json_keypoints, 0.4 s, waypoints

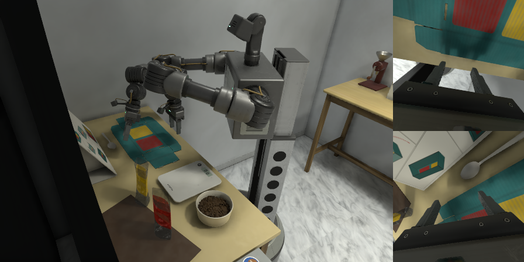R 605 41 75, 26 39 -88, 21 -92 -34, 90. L 377 -59 52, -2 -1 -100, 48 -88 0, 60. Base. Camera 340 1148 808, -5 -84 -54, -100 4 3
{"right": {"points": [573.6, -5.3, 180.7, 593.6, 91.8, 93.6, 616.8, -8.9, 56.0]}, "left": {"points": [379.4, -58.1, 171.8, 396.6, -94.1, 51.7, 357.8, -23.7, 51.9]}, "base": [0.0, 0.0, 0.000]}

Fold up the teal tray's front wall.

{"right": {"points": [553.1, -44.8, 174.8, 539.7, 14.2, 57.4, 593.2, -81.9, 54.6]}, "left": {"points": [379.5, -68.8, 165.7, 396.9, -105.6, 45.8, 358.2, -35.2, 45.6]}, "base": [0.0, 0.0, -0.001]}
